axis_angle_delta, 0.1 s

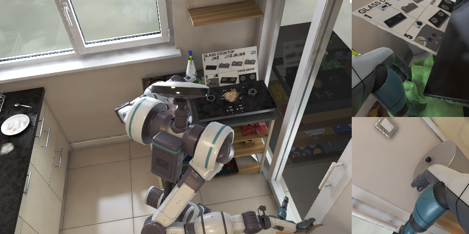R 81 -617 249, 95 -27 -17, -29 -95 -12, 119, tips 21 -14 152, 30 130 154, 6 130 155. L 826 371 33, 34 8 -94, -93 21 -31, 59, tips 19 -20 152, 30 -99 155, 6 -100 154. Base. Camera -701 -526 1660, 54 39 -74, 51 -86 -8

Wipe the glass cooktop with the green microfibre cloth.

right position: 0.2 0.1 0.1; rotation: -0.73 0.68 0.04 0.1; thumb: 0.0 0.0 0.0; index: 0.0 0.0 0.0; middle: 0.0 0.0 0.0
left position: 0.2 0.0 -0.8; rotation: -0.37 -0.92 -0.07 1.0; gripper: 5.3; thumb: 0.2 -0.2 0.1; index: 0.0 0.5 0.0; middle: 0.0 0.5 0.0
base: 0.0 0.0 0.0
